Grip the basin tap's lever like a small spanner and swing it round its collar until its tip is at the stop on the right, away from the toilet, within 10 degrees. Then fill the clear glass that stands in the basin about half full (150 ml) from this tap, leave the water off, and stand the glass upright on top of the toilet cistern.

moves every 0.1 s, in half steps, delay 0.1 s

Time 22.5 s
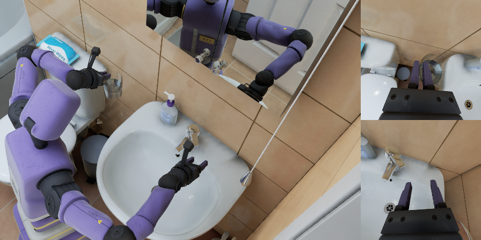C559 R550805396555551567583462460039e490772319 L463812486545562564585493448007e397793482

R497500498 L422510584500480500500
L421512582500482500500
L422514580500482500500
L422516580500484500500
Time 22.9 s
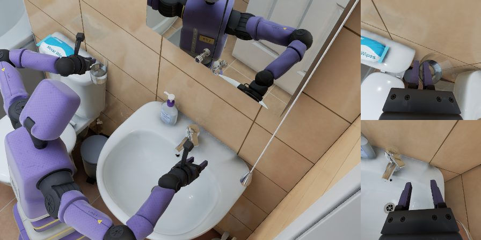C559 R549805396555551567583462460039e490772319 L447815504535562570592493461007e377794476

L425520577500486500500
L434534566500488500500e466504476
L445550554500492500500
L459554537500494500500
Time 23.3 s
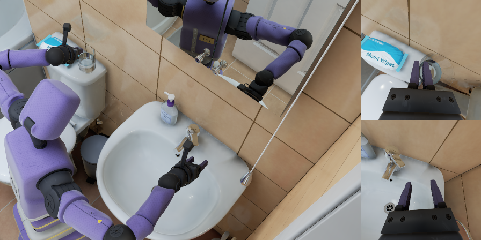C559 R549805396555551566583462460039e491772319 L433822520528562573595493470007e366793469

L471550524
L483536510
L492522501
hold
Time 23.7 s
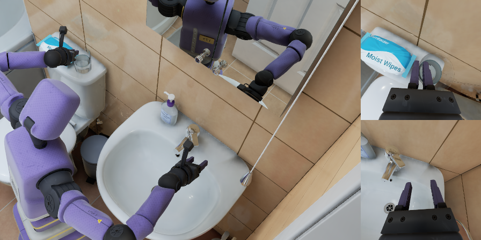C559 R549805396555551566583462460039e491772319 L428833525526562574596493471007e364793467

hold
L498502499
hold
hold
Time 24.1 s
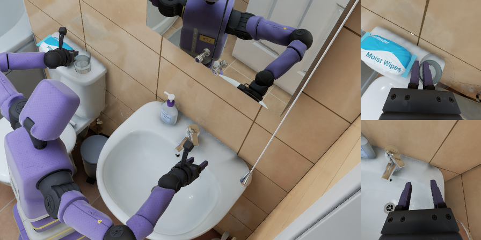C559 R550805396555551566583462460039e491772319 L428833525527562574596493471007e364793467

hold
L498506499
L498508499
hold
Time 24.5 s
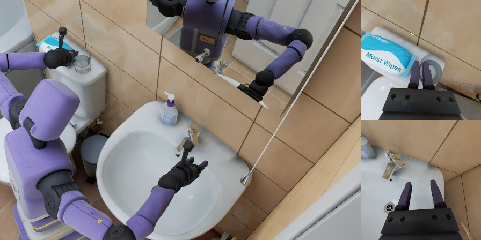C559 R549805396555551566583462460039e491772319 L428833525527562574596493471007e364793467

hold
L498510499500500500519
hold
hold
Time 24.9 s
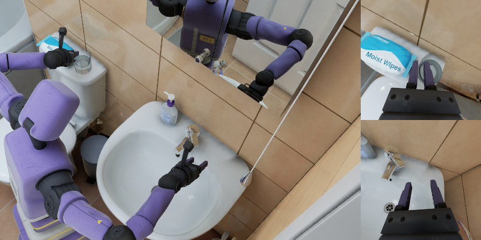C559 R550805396555551566583462460039e491772320 L427833524527562574596493471019e364793467

hold
L496492495
L494484491
L493472485
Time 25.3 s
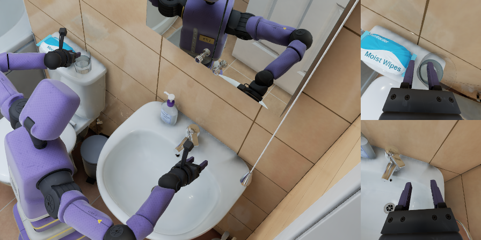C559 R549805396555551566583462460039e491772319 L427833524527562574596493471026e364794467

L492460477
L489450470
L487442466
L486438464
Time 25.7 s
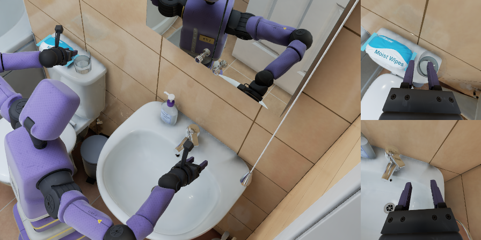C559 R549805396555551566583462460039e491772319 L425824519527562574596493471026e361792464

L486440464
L488450468e491506491
L492466477
L495480489
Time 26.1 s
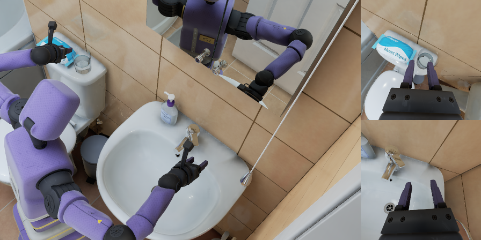C559 R549805396555551566583462460039e491772319 L423813512527562574596493471026e358792460

hold
hold
hold
hold
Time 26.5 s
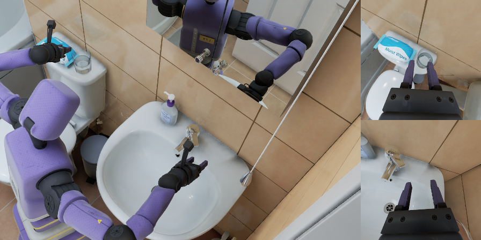C559 R550805396555551566583462460039e491772319 L423811512527562574596493471026e357792459

hold
hold
hold
hold
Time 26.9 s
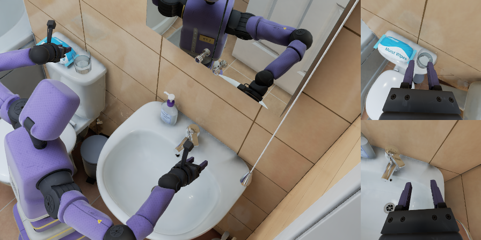C559 R549805396555551566583462460039e491772319 L423811512527562574596493471026e357792459

hold
hold
hold
hold
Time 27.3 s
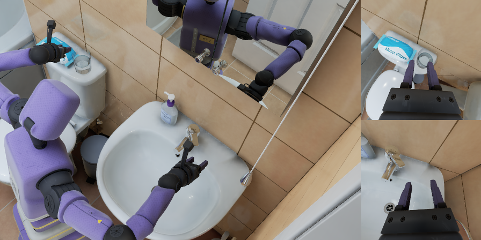C559 R549805396555551566583462460039e491772319 L423811512527562574596493471026e357792459

hold
hold
hold
hold
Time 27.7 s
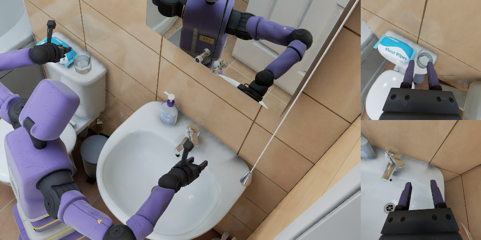C559 R549805396555551566583462460039e491772319 L423811512527562574596493471026e357792459

done
